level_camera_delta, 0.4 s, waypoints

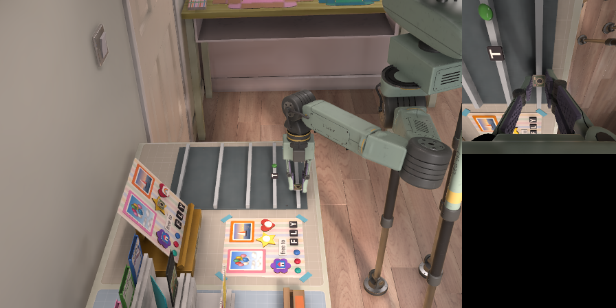R 133 1002 1197, -1 100 -9, 100 0 -6, 23. Base. Camera 1031, -3 60 80, 100 6 0

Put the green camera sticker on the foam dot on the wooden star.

R502502496526500499498 B500500500
